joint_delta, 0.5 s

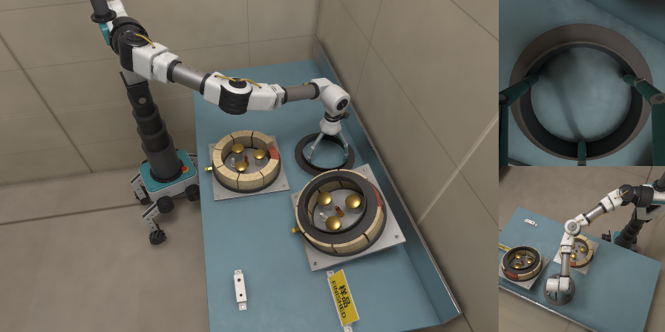R joints 77 58 -90 59 89 -75 114, 605 -608 21, 0 0 -100, -39 -92 0, 161, tips 0 -89 201, 75 43 202, -74 43 202. Torso joints 376. Base. Camera -57 -1292 1086, 26 57 -78, 89 -45 -4

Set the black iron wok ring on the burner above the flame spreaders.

R515513506524495480511514t500465485i547533470m451530470 B500500500
